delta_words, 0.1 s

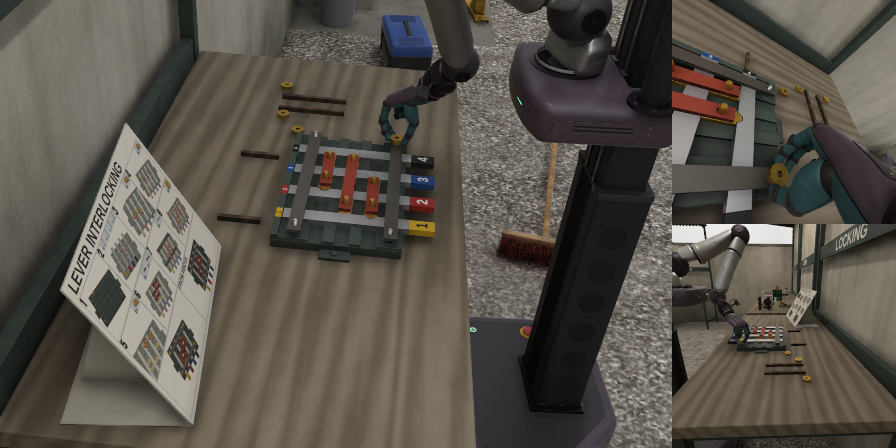R 181 893 1516, -1 100 0, -83 -1 56, 21, tips 15 26 124, 24 63 125, 6 61 125, -10 42 56, -22 42 51. Base. Camera 951, 3 60 80, 100 -5 0

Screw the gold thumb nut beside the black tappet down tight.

R up 1 near 1 cw 34 close 15t501523493i498490497m500491496r500501500l501500500
